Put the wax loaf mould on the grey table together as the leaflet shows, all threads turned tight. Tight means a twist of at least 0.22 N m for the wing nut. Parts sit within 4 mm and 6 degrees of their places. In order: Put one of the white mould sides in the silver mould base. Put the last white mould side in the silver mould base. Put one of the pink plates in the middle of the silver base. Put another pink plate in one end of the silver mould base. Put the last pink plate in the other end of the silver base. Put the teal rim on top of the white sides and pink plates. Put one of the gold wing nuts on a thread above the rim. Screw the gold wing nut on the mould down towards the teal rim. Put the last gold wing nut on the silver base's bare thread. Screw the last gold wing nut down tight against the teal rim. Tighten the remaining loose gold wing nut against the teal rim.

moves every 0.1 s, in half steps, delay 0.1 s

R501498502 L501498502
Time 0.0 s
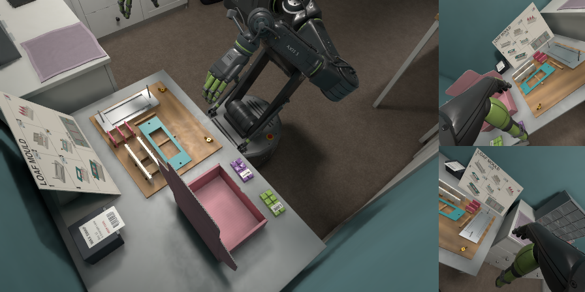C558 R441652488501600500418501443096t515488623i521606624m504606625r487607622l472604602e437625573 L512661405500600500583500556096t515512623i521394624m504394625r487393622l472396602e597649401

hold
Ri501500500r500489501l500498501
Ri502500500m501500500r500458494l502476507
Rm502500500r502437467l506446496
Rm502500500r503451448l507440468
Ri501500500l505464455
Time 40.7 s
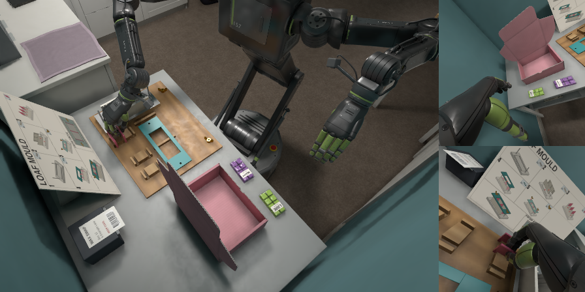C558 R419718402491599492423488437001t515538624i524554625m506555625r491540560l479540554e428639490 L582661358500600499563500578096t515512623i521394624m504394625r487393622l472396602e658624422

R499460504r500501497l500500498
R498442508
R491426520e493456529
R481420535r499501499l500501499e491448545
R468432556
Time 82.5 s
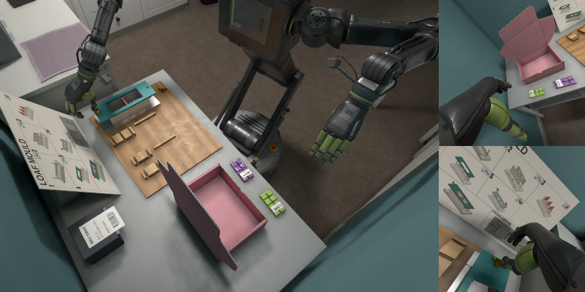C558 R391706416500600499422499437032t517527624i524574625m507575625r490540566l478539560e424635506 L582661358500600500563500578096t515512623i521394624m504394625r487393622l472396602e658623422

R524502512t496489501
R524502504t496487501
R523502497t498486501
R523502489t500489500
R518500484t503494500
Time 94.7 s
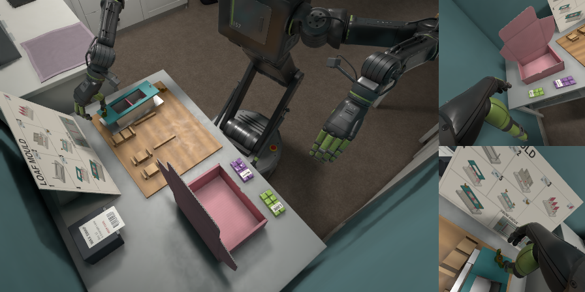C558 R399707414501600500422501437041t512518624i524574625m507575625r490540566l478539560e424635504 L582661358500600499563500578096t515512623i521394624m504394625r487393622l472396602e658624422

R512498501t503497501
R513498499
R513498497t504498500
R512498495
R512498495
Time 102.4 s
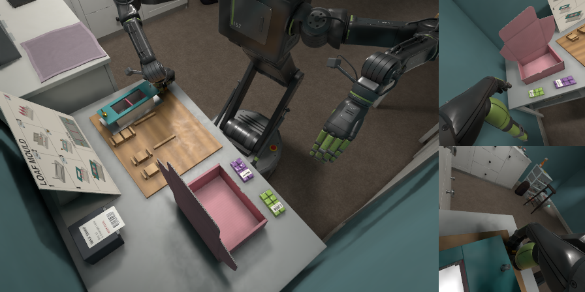C558 R451727465500600500506500600012t515534625i524561626m507561625r490540566l479539560e425648500 L583661358500600499563500578096t515512623i521394624m504394625r487393622l472396602e658624422

Rt500503499i500497499m500498499
Rt501512496i499495498m499496498r500500498l500500498
Rt502521492i498492497m499493496r500500497
Rt503522491i498490496m499491495r500500497l501500497
Ri498489496m500490495r500500497
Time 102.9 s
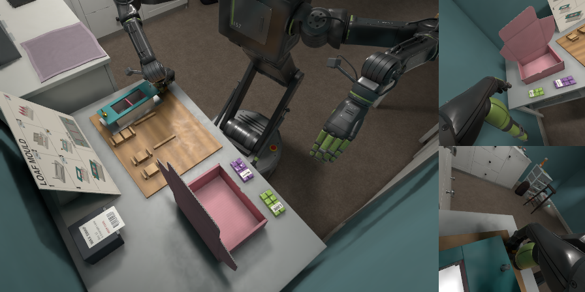C558 R451727465500600500506500600007t515537624i524559626m506559625r490540564l478539558e425648500 L583661358500600499563500578096t515512623i521394624m504394625r487393622l472396602e658624422

Rt502517494i498490496m500491496r500500497l501501498
Rt501514495i498492497m500493497r500500497l501501498
R500490502r500500497l500500498
R500478502r500500497l500500498
R500456502l500500498
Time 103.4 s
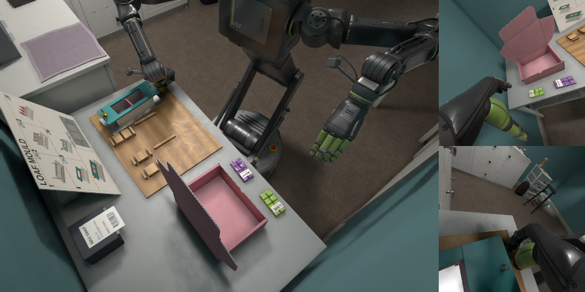C558 R451727465500600500506500600007t515537624i524559625m507559625r490540560l479540554e425648500 L583661358500600499563500578096t515512623i521394624m504394625r487393622l472396602e658624422

R500438502
R495422495500504500500r500501498l500501498
R489414487500510500500e499456506 Le500500500
R476422472500522500500t501515495m499492497e501450494
R465440457500532500500t501516494i499491497r499502499l500501499e507452479 Le500500500
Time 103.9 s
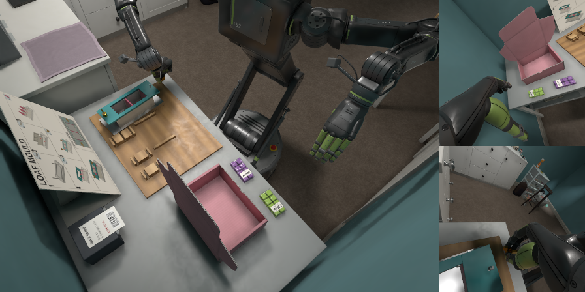C558 R450710463500600500510500600007t515537624i524559625m507559625r491541557l478541552e424640503 L583661358500600499563500578096t515512623i521394624m504394625r487393622l472396602e658624422

R462464452500534500500t501518494e509472473
R468486461500528500500t502519493i498490497m500491496e507492479
R481500477500518500500t502520492i497489496m500490495r500501500e504504483
R492512492500508500500
hold
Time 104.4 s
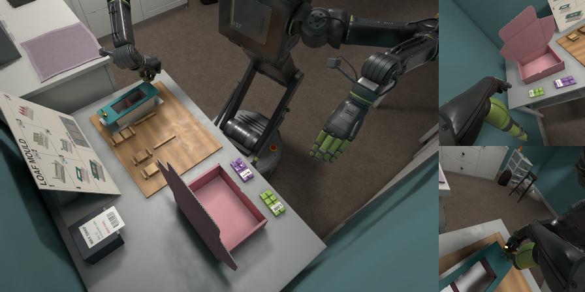C558 R442702453500600501535499594006t515537624i524558626m507559625r490542556l478542551e426634498 L582661358500600500563500578096t515512623i521394624m504394625r487393622l472396602e658624422

hold
hold
R500498502
R500500502
R498502500
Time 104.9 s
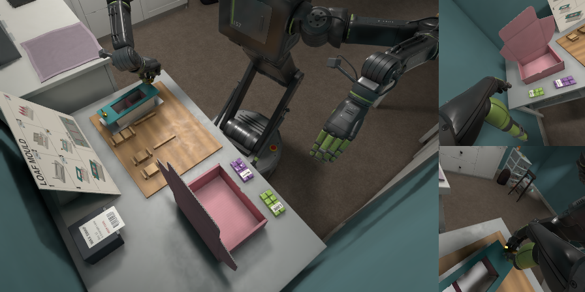C558 R442703452500600501536499593006t515537624i523558626m507559625r490543556l478542551e426635497 L583661358500600499563500578096t515512623i521394624m504394625r487393622l472396602e658623422

R498504500
R498506500
R500506500
R500504502
R499502504
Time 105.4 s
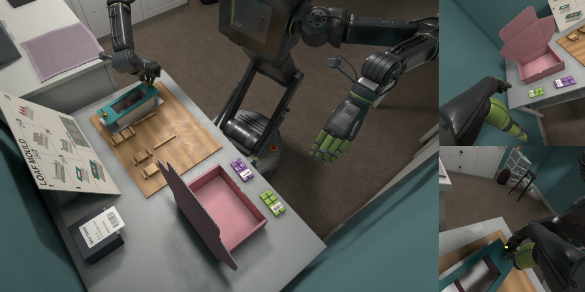C558 R442705451500600501536499593006t515537624i523558626m507559625r490543556l478542551e426636496 L582661358500600500563500578096t515512623i521394624m504394625r487393622l472396602e658623422

R499504504
hold
R500504502
R500506502
R500508502
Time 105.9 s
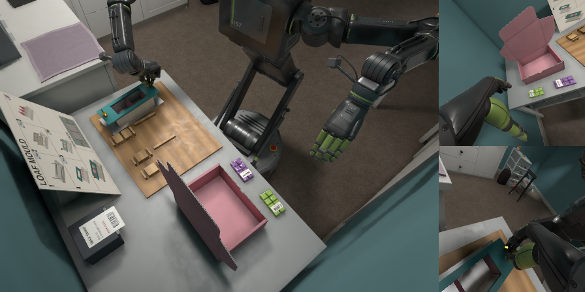C558 R442705451500600501535499593006t515537624i523558625m507558625r490543556l478542551e426636496 L583661358500600499563500578096t515512623i521394624m504394625r487393622l472396602e658623422

R500498502
hold
hold
hold
hold
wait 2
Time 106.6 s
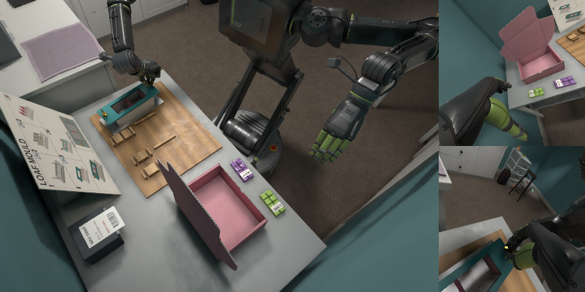C558 R442705451500600501535499594006t515537624i523558625m507558625r490543556l478542551e426636496 L583661358500600499563500578096t515512623i521394624m504394625r487393622l472396602e658623422

R499502504
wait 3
R500498502
R499496504
R497498503
R499496504
R503496505
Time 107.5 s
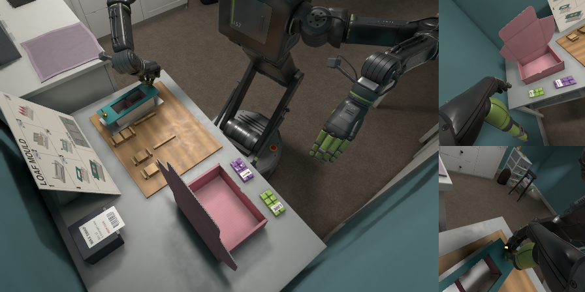C558 R441705451500600501535499593006t515537624i523558625m507558625r490543556l478542551e426636496 L582661358500600499563500578096t515512623i521394624m504394625r487393622l472396602e658623422

hold
R501500504
R500502502
R500502502
R500502502
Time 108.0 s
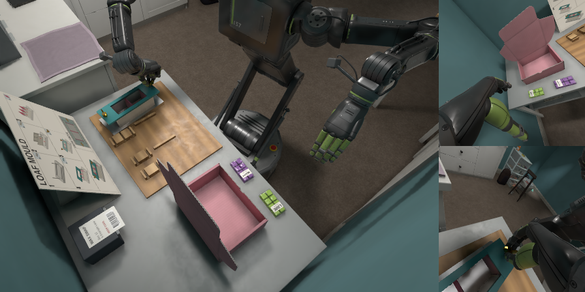C558 R442705452500600501535499593006t515537624i523558625m507558625r490543556l478542551e426636497 L582661358500600499563500578096t515512623i521394624m504394625r487393622l472396602e658623422

R499502504
R499502504
R500502502
R500502502
R500502502
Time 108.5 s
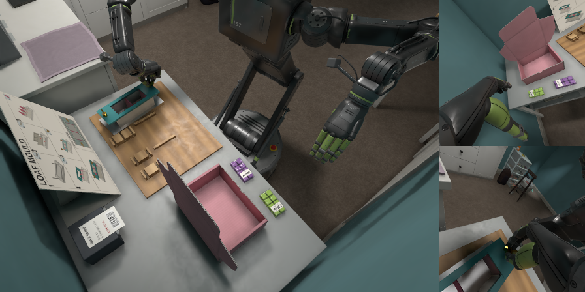C558 R442706452500600501535499593006t515537624i523558625m507558625r490543556l478542551e426637496 L583661358500600499563500578096t515512623i521394624m504394625r487393622l472396602e658623422

R500502502
R500502502
R499502504
R499502504
hold
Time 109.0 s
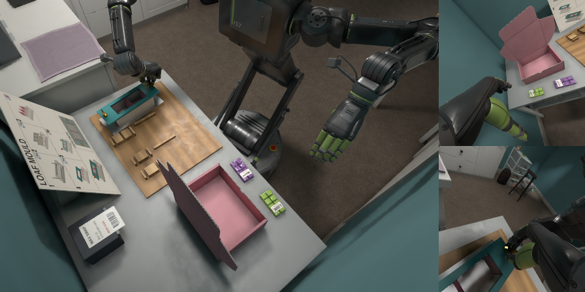C558 R442707452500600501535499593006t515537624i523558625m507558625r490543556l478542551e426637496 L583661358500600499563500578096t515512623i521394624m504394625r487393622l472396602e658623422

R500502502
R500502502
R500502502
R500500502
R500502502
hold
R500504502
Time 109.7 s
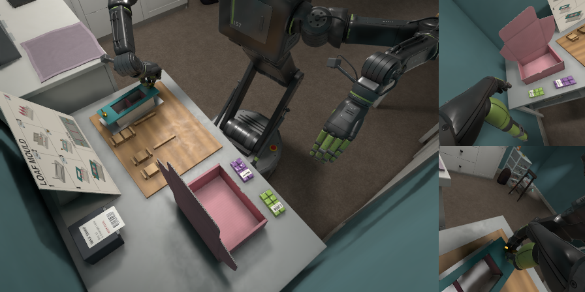C558 R442708452500600501535499593006t515537624i523558625m507558625r490543556l478542551e426638496 L583661358500600499563501578096t515512623i521394624m504394625r487393622l472396602e658623422

hold
hold
R498502501
R498502501500500500500
hold
R500498502
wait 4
Rt501516494i499492497m499493497
Rt500505498i500497499m500497499
R500500502t500499500i500501500m500501500
Rt500497500i499503500m500503500
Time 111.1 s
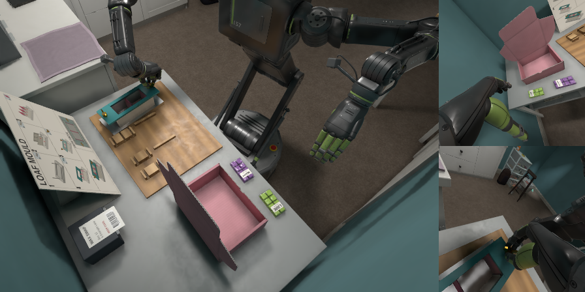C558 R442708452500600501536499593008t515536624i524559625m507559625r490543556l478542551e426638496 L582661358500600499563500578096t515512623i521394624m504394625r487393622l472396602e658623422

Rt500495500i500505500m500505500
Rt500483500i500516500m500517500r500499502l500498504
Rt500486500m500514500r500498506l500499503
R499498504i500508500m500508500r500499504l501498506
Rl501499503
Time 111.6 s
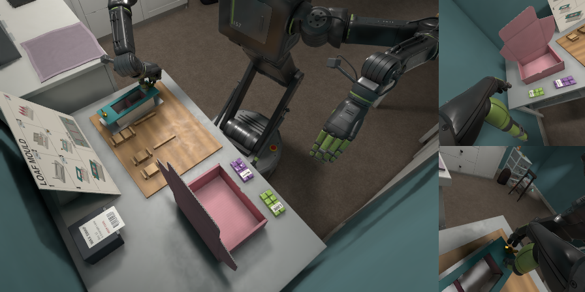C558 R442708451500600501535499593036t515522624i524573626m507574625r490541559l478540553e426638496 L582661358500600500563500578096t515512623i521394624m504394625r487393622l472396602e658623422

Rm500499500r500500502l500500503
R501498504l500500502
R504492515r500500502l501499502
R506486526498500500500r500500502l500500502
R498488526r500500502l500500501
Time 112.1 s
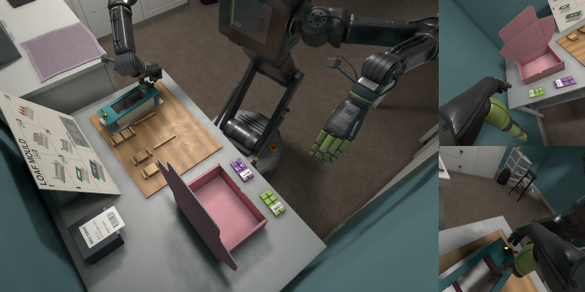C558 R443707453500600501535499594040t515519624i524574626m507574625r490541563l479539558e425637499 L582661358500600500563500578096t515512623i521394624m504394625r487393622l472396602e658623422

R487494520r500500502l500500501
R486498517
R489500518r500499501
R494500523r500499501
R500498525
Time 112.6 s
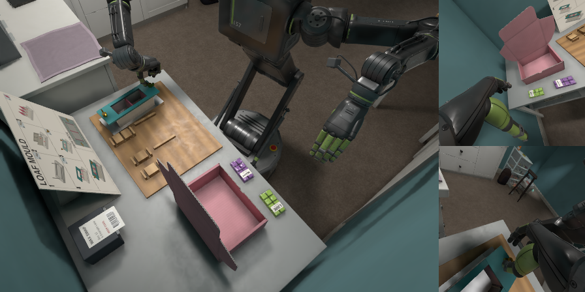C558 R440706457500600500535500594041t514518624i524574626m507574625r490541565l478539560e424637503 L582661358500600499563500578096t515512623i521394624m504394625r487393622l472396602e658623422

R506498526t502503500
R511500523t503505500
R516500520
R519500515t501507500
R523498508t500507500
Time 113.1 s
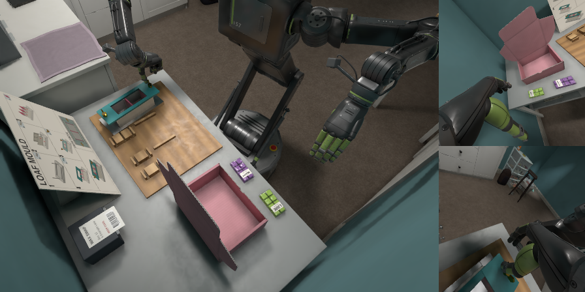C558 R442706463500600500535500594043t516516625i524574626m507574625r490540566l478539560e423637507 L582661358500600499563500578096t515512623i521394624m504394625r487393622l472396602e658623422

R524498502t499506499e501492494
R522498495t498505499
R519498490t497503499
R518498486t495501500
R514498483t495499500
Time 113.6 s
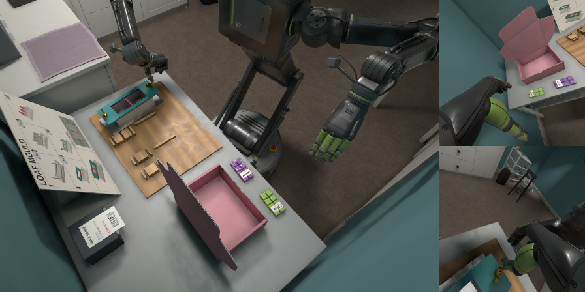C558 R448706462500600500536500593035t518524624i524574626m507574625r490540566l478539560e424637505 L582661358500600499563500578096t515512623i521394624m504394625r487393622l472396602e658623422

R507498481t495497500
R499500479t496495500
R493500480t496494501
R490500481t497493501
R485500486t499493501
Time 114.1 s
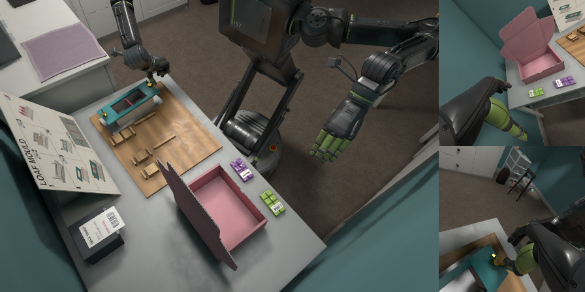C558 R449706457500600500536500593036t513523624i524574626m507574625r490540566l478539560e425637500 L583661358500600499563501578096t515512623i521394624m504394625r487393622l472396602e658623422

R480500491t501493500
R476500496
R475498500t503495500
R478498507t504496501
R479498511
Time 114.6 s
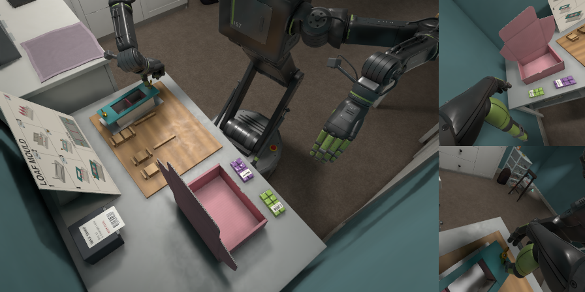C558 R444706454500600500535500594042t511517624i524574626m507574625r490540566l478539560e425638500 L583661358500600499563500578096t515512623i521394624m504394625r487393622l472396602e658623422

R481500518t505499501
R487500521
R494500525t505503500
R498498526t504504500e496494517
R504498526t504506500e496494516
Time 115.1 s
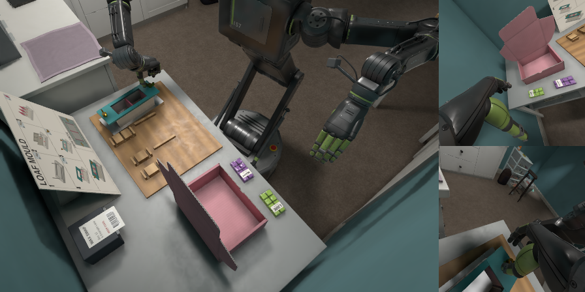C558 R440706458500600500535500594045t514514625i524574626m507574625r490540566l478539560e424638503 L582661358500600500563500578096t515512623i521394624m504394625r487393622l472396602e658623422

R509500523t503507499e496494516 Le500502500
R514500520t502507499
R519498517t500507499
R522496510t499506499
R522498503t498505499
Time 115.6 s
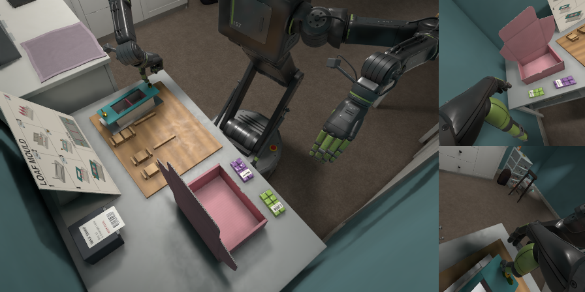C558 R443706463500600500536500593041t519519624i524574626m507574625r490540566l478539560e423637508 L582661358500600499563501578096t515512623i521394624m504394625r487393622l472396602e658623422

R521498499t497504500
R520498493t496502500
R519500488t495501500
R516500485t494500500
R511498482t494499500
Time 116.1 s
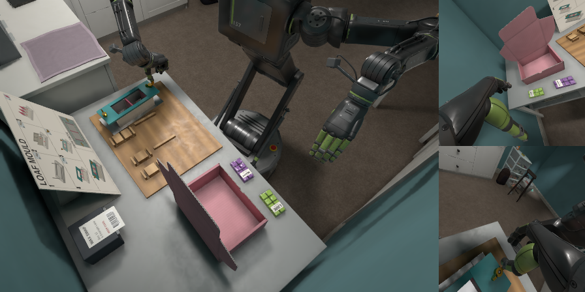C558 R448706462500600500536500593036t518523624i524574626m507574625r490540566l478539560e424637504 L582661358500600499563500578096t515512623i521394624m504394625r487393622l472396602e658623422

R505498479t495497500
R497500479t496495500
R493500480t497494500
R486500482t498493501
R482500488t500493501
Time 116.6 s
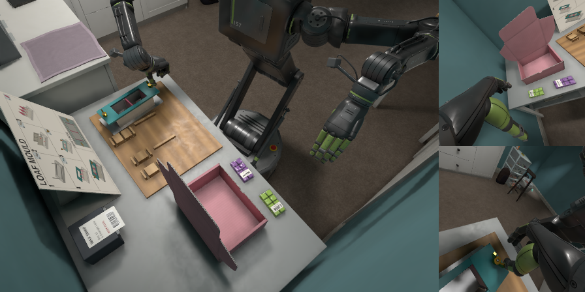C558 R449706456500600500536500593036t512523624i524574626m507574625r490540566l478539560e425638499 L583661358500600499563500578096t515512623i521394624m504394625r487393622l472396602e658623422

R479500495t501493501
R476498498t503494501
R476498505
R477498509t504497500
R480500516t505498500e497492512
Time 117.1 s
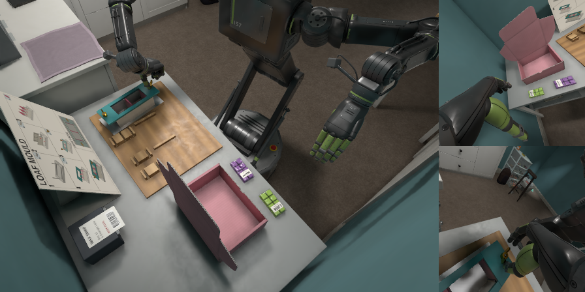C558 R443706455500600500535500594042t511517625i524574626m507574625r490540566l478539560e425638500 L583661358500600499563500578096t515512623i521394624m504394625r487393622l472396602e658623422

R483500521t505500500
R490498522t506501500
R496498524t505503500
R500500525t504504500
R507500524t503505500
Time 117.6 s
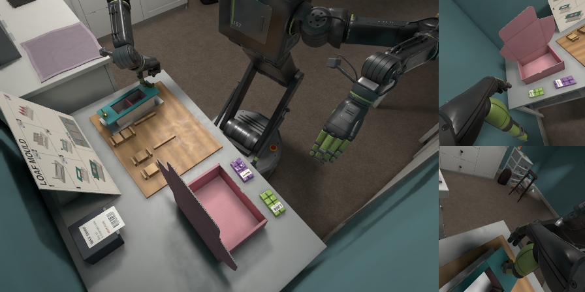C558 R440706459500600500535500594045t516514625i524574626m507574625r490540566l478539560e424637505 L582661358500600500563500578096t515512623i521394624m504394625r487393622l472396602e658623422

R513498522t502506500
R516498518t501507499
R519498515t500508499
R522498510
R522500501t498506499
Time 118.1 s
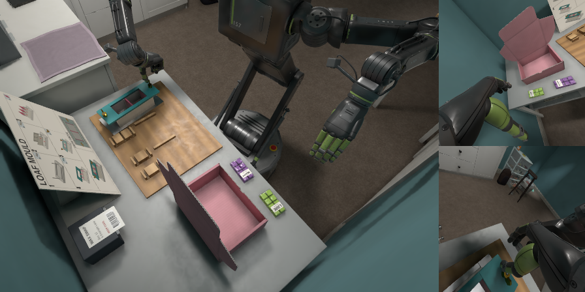C558 R444706464500600500536500593040t519519624i524574626m507574625r490540566l478539560e423637508 L582661358500600499563500578096t515512623i521394624m504394625r487393622l472396602e658623422

R522500495t497504500
R521498491t496502500
R518498486t495501500
R512500482t494499500
R507500481t494498500
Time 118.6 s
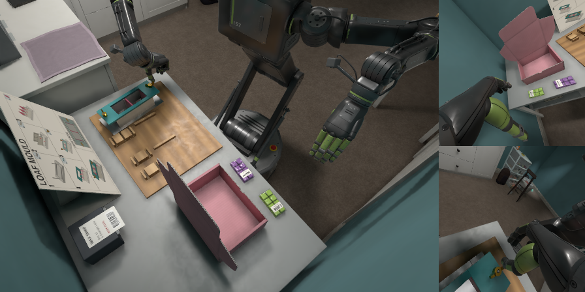C558 R449707461500600500536500593035t518524624i524574626m507574625r490540566l478539560e424638504 L582661358500600499563500578096t515512623i521394624m504394625r487393622l472396602e658623422

R499498479t495496500
R493498480t496494500
Rt498493501
Rt499493501
Rt501493501
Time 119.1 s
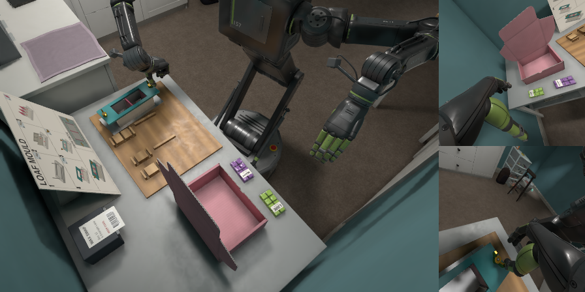C558 R449707457500600500536500593036t512523624i524574626m507574625r490540566l478539560e425638500 L583661358500600499563500578096t515512623i521394624m504394625r487393622l472396602e658623422

hold
Rt502494500
Rt502495500
Rt503496500
hold
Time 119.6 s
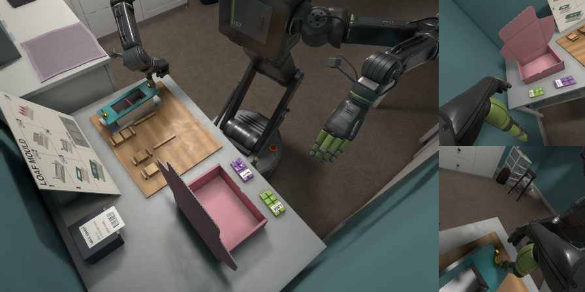C558 R449707457500600500535500594041t513519624i524574626m507574625r490540566l478539560e425638500 L583661358500600499563500578096t515512623i521394624m504394625r487393622l472396602e658623422

Rt503497501
hold
Rt503498501
R498500501
R495500497t503499500e501494496
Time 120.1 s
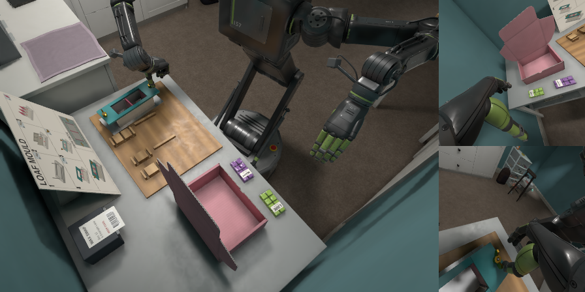C558 R449706457500600500535500594042t514517625i524574626m507574625r490540566l478539560e425638500 L583661358500600499563500578096t515512623i521394624m504394625r487393622l472396602e658623422

R490500491e502494490
R484500490t503499500 Le500502500
R479500493
R478498499
R476496505
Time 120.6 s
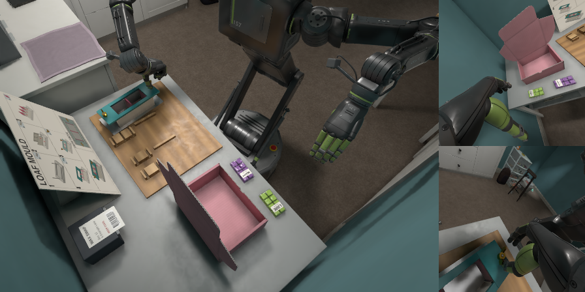C558 R445707454500600500535500594040t515519625i524574626m507574625r490540566l478539560e425638499 L583661358500600499563500578096t515512623i521394624m504394625r487393622l472396602e658623422

R477500511e498492508
R480500516
R485498519t503501500
R490500522
R496500526t503503499
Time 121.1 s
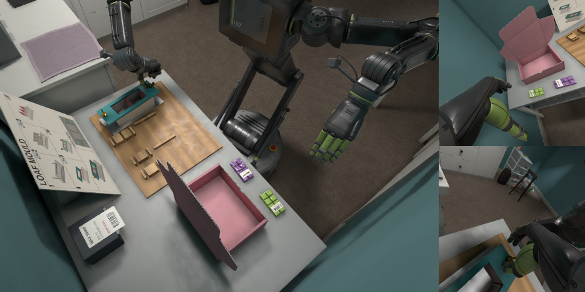C558 R440707457500600500535500594043t515516625i524574626m507574625r490540566l478539560e424637503 L582661358500600500563500578096t515512623i521394624m504394625r487393622l472396602e658623422

R502500525
R508498525t502505499
R513498522
R517498516t500506500
R520498513t499506500
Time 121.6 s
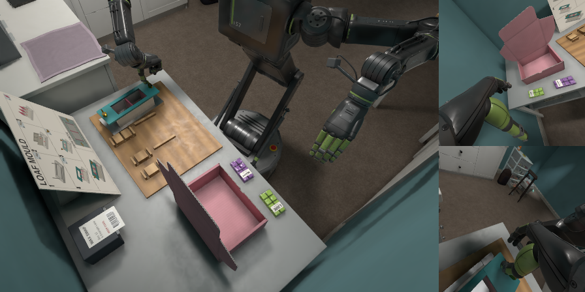C558 R442707462500600500535500593043t518516624i524574626m507574625r490540566l478539560e423637507 L582661358500600500563500578096t515512623i521394624m504394625r487393622l472396602e658623422

R522498510t498506500
R524500502t498506500
R522500495t497504500
R519500490t496502500
R516498485t495501499
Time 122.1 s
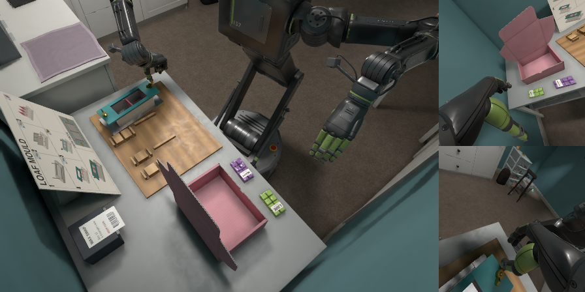C558 R447707463500600500536500593037t518523625i524574626m507574625r490540566l478539560e423638506 L582661358500600499563500578096t515512623i521394624m504394625r487393622l472396602e658623422

R512498482t495499499
R507498479t495497500
R499498477t496495500e505496479
R493500480t497494501e504496483
R488500483t498493501e503498486
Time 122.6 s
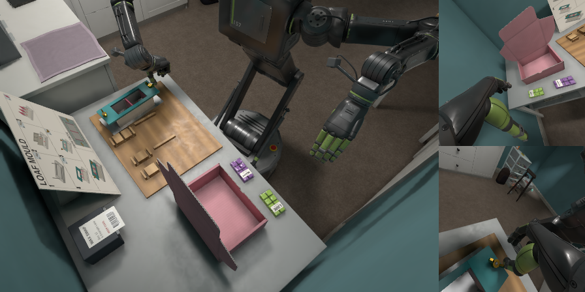C558 R449707458500600500536500593035t513524623i524574626m507574625r490540566l478539560e425637500 L583661358500600499563501578096t515512623i521394624m504394625r487393622l472396602e658622422

R483500486t499493501e503498488 Le500504500
R480500491t501493501
R478500497t502494501
R477498503t503495500
R475500508t504496500
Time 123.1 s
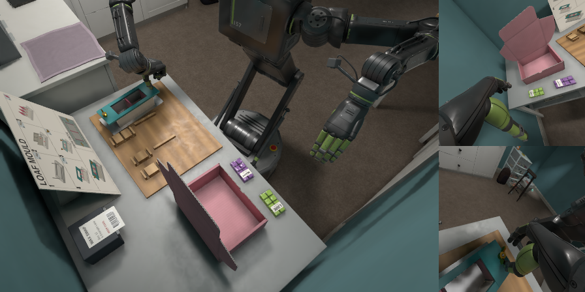C558 R445707454500600500535500594040t511519624i524574626m507574625r490540566l478539560e425637499 L583661358500600499563501578096t515512623i521394624m504394625r487393622l472396602e658623422

R478498513t505497500
R483498519t505499500
R489498522t505501500
R496498516
R504498501t504504500
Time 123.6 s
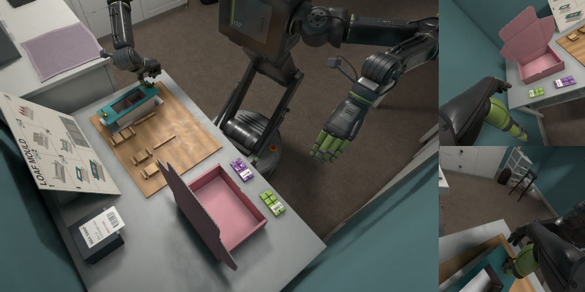C558 R440707458500600500535500594045t514514624i524574626m507574625r490540566l478539560e424637503 L582661358500600500563500578096t515512623i521394624m504394625r487393622l472396602e658623422

R507498489500498500500t502501500i500495500m500495500
R505500489500492500500t500501500
R503500488500486500500t499504500i500498500m500499500
R503502486500480500500t499512499i499496499m500497499r500500498l501500499
R503502486500478500500t499505500i500499500m500499500r499500500l501500500
